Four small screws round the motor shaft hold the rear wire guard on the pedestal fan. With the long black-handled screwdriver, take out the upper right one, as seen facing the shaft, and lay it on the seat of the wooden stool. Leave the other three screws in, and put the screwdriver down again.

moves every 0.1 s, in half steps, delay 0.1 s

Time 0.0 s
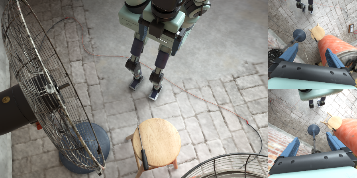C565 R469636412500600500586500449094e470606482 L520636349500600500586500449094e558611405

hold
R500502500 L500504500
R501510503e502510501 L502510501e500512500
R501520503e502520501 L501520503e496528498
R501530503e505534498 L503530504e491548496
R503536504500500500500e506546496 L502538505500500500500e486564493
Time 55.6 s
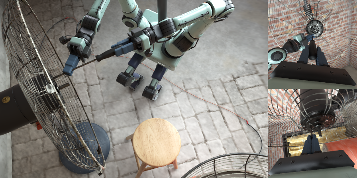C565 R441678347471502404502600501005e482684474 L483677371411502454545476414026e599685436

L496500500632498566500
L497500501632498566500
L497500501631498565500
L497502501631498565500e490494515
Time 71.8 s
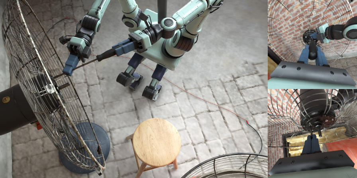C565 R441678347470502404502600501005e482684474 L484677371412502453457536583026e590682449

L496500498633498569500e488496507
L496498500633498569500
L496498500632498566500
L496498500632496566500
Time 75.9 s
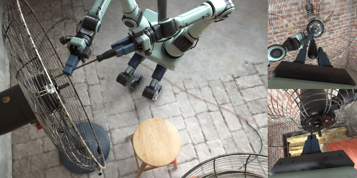C565 R441678347470501405502600501005e482684474 L483677371411502454537442427038e599685436

L500500500372504434500
L500502500370502433500
L498502499370502433500
L498502499395502447500
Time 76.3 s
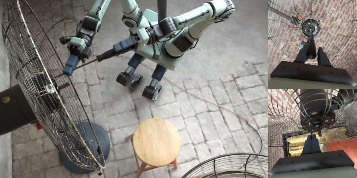C565 R441678347470501405502600501005e482684474 L483677371411502454500400494038e600685436

L498500499437502470500
hold
hold
hold
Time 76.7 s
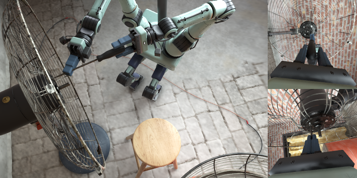C565 R441678347470501405502600501005e482684474 L483677371411502454486403522038e600685435

L501500498501500498462
L501500498508500502500
L501498498545500522500
L499498497587498544500
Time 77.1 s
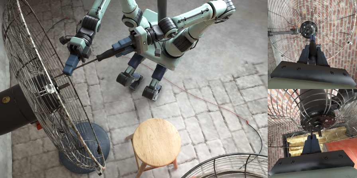C565 R441678347470502404502600501005e482684474 L483677371411503454489402515026e600685435

L498500499617496561500
L498500499628496566500
L498500499631496565500
L499500497631496565500
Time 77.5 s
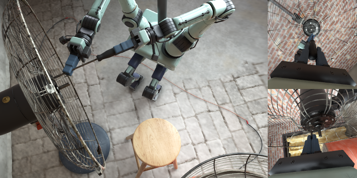C565 R441678347470502404502600501005e482684474 L483677371411502454527421445026e600685435

L498500499631496565500
L498500499631496565500
L498500499631496565500
L498500499631498565500e491494514
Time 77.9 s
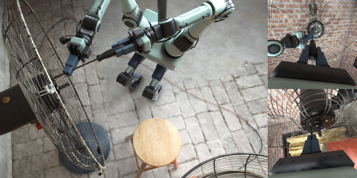C565 R441678347470502405502600501005e482684474 L483677371412502453547498412026e599684437

L498500499631498565500
L498500499632498566500
L497500501632498566500
L497500501630498567500
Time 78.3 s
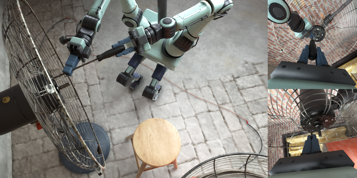C565 R441678347470502405502600501005e482684474 L484677371412502453531577445026e597683441

L497500501630498567500
L497500501630498567500e477494533
L497500501630498567500
L497498501631498565500
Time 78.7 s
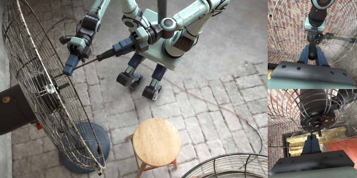C565 R441678347470502404502600501005e482684474 L484677371412502453492598519026e593682446

L497498501631498565500
L498498499630498567500
L497500501631496568500
L498500499631498568500
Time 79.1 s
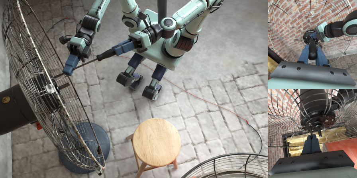C565 R441678347470501404502600501005e482684474 L484677371412503453459545579026e590682449

L498498499631498568500e489498513
L498498499631498568500
L497498501631496565500
L497498501630496567500
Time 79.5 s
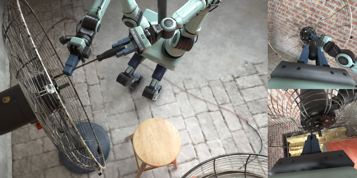C565 R441678347470502404502600501005e482684474 L484677371412503453457458580026e588681451

L498498499631498568500
L501500498624498565500e496498505
L498498499587498544500
hold
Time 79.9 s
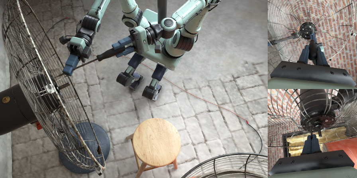C565 R441678347470502404502600501005e482684474 L484677371411503454483405527026e588681452

hold
hold
hold
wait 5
L497500496502500501512
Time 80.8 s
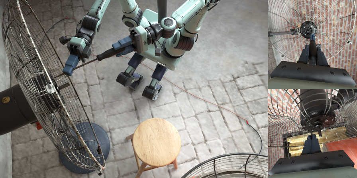C565 R441678347470501404502600501005e482684474 L484677371411503454486403522026e587681452

hold
hold
hold
L500500500475502488500
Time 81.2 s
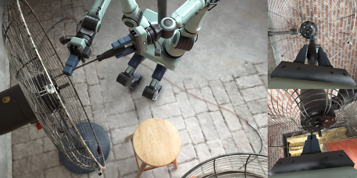C565 R441678347470501405502600501005e482684474 L483677371411503454486403521038e587681452

L502500501432502467500
L502502501395502447500
L500502500377502438500
L499500497372504434500e504502497
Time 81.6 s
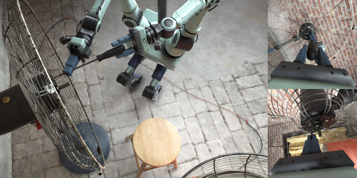C565 R441678347470501405502600501005e482684474 L483677371411502454464433565038e589681451

L499500497370504433500e502502496
L500498500369504435500
L500500500369504435500
L500500500369504435500e510500489
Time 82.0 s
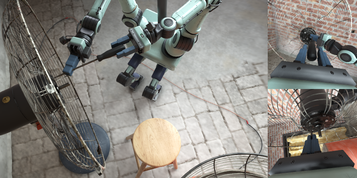C565 R441678347470501405502600501005e482684474 L484677371411502454455516588038e590682449

L498502499368502434500
L498502499369502435500
L498502499370504433500
L501500498370504433500
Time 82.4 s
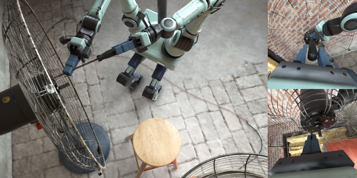C565 R441678347470501405502600501005e482684474 L483677371411502454479587544038e592682447

L500500500369504432500
L500500500369504435500
L498500499369504435500
L498500499369504435500
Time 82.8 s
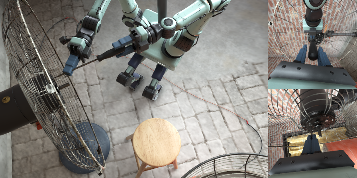C565 R441678347470501405502600501005e482684474 L484677371411502454519592467038e596683442

L499500497369502435500
L500500500369502435500
L498502499369502435500
L498502499372504434500
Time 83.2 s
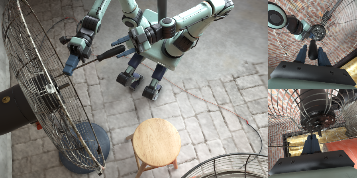C565 R441678347470501405502600501005e482684474 L484677371411502454545527415038e599684438

L498500499372504434500
L501500498372502434500
L500500500369502435500
L501500498369504435500
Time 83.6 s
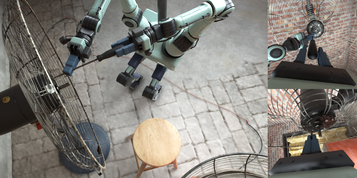C565 R441678347470501405502600501005e482684474 L483677371411502454537442427038e599685437

L498500499369504435500
L498500499371504436500
L498502499371502436500
L500502500395502447500
